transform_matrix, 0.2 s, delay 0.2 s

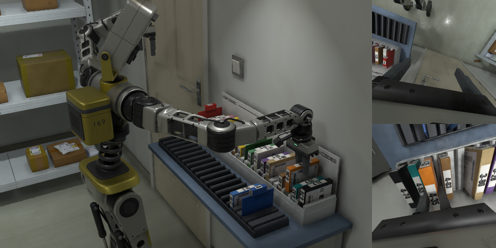R 464 -555 153, 14 -2 -99, 12 99 0, 21. L 380 360 396, 0 0 -100, 0 100 0, 110. Base. Camera -590 -1447 941, 50 76 -41, 83 -56 -3
right matrix: -0.984 0.119 0.136 0.464 0.118 0.993 -0.017 -0.555 -0.137 0.000 -0.991 0.153; gripper: 0.021
left matrix: -1.000 -0.001 0.000 0.380 -0.001 1.000 -0.002 0.360 0.000 -0.002 -1.000 0.396; gripper: 0.110
base: 0.000 0.000 0.000

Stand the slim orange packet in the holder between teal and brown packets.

right matrix: -0.983 0.120 0.138 0.464 0.119 0.993 -0.018 -0.555 -0.139 -0.001 -0.990 0.119; gripper: 0.000
left matrix: -1.000 -0.001 0.000 0.380 -0.001 1.000 -0.001 0.360 0.000 -0.001 -1.000 0.396
